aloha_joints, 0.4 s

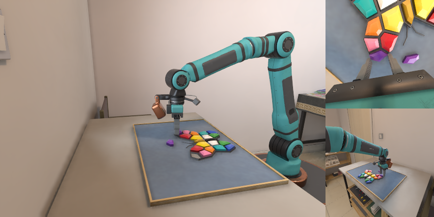R joints -2 13 97 0 70 22, 771 24 39, 0 0 -100, 34 94 0, 46. Camera 1084 787 355, -30 -92 -26, -95 31 0
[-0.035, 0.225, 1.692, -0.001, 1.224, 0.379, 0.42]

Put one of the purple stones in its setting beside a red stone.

[-0.036, 0.228, 1.703, -0.001, 1.210, 0.380, 0.56]
